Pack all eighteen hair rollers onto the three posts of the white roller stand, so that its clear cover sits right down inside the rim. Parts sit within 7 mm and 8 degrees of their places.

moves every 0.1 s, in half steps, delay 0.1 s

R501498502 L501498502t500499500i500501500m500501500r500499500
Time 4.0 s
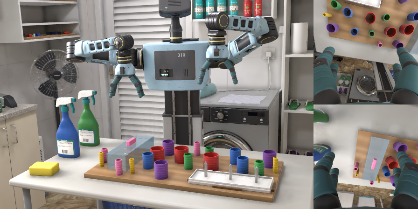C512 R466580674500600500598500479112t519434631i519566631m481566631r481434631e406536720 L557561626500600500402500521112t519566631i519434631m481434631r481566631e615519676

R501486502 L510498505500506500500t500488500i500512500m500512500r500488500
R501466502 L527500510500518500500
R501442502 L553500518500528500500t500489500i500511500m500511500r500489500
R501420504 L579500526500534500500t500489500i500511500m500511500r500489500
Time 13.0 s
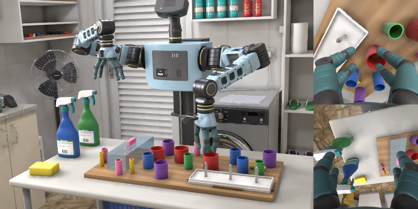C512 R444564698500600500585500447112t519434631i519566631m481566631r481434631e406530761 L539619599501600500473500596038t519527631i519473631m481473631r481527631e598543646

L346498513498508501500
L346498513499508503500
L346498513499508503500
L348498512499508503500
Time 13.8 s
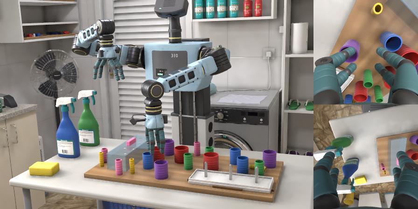C512 R444564699500600500585500447112t519434631i519566631m481566631r481434631e406530761 L493619603501600501481499598038t519527631i519473631m481473631r481527631e559545641

L406522509498508501500
L439524508
L468520505
L488510502497502503500
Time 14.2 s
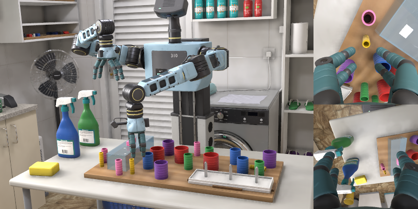C512 R444564699500600500585500447112t519434631i519566631m481566631r481434631e406530761 L478622605501600501485499599038t519527631i519473631m481473631r481527631e540551647

hold
hold
hold
hold
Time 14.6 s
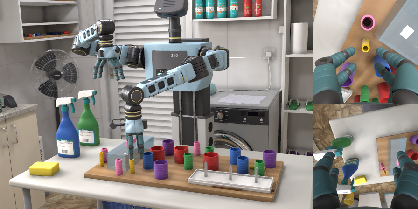C512 R444564699500600500585500447112t519434631i519566631m481566631r481434631e406530761 L477623605500600500486500599038t519527631i519473631m481473631r481527631e538552648

hold
hold
L507500502
hold
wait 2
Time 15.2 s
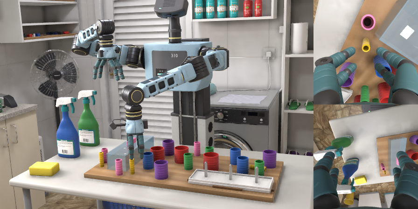C512 R444564699500600500585500447112t519434631i519566631m481566631r481434631e406530761 L477623604500600500486500599038t519527631i519473631m481473631r481527631e539552648

hold
L505514502t500495500i500505500m500505500r500496500
L508530504r500495500
L508538504t500495500i500505500m500505500
L505536502t500495500i500505500m500505500r500495500
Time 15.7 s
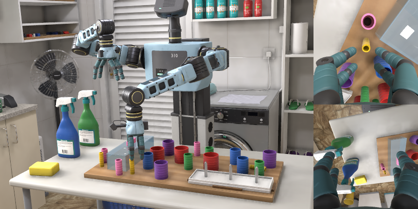C512 R444564699500600500585500447112t519434631i519566631m481566631r481434631e406530761 L477625604500600500486500599031t519524631i519476631m481476631r481524631e539553648

L503524503t500495500i500505500m500505500r500495500
Lt500495500i500505500m500505500r500495500
L503504503t500495500i500505500m500505500r500495500
Lt500495500i500505500m500505500r500495500
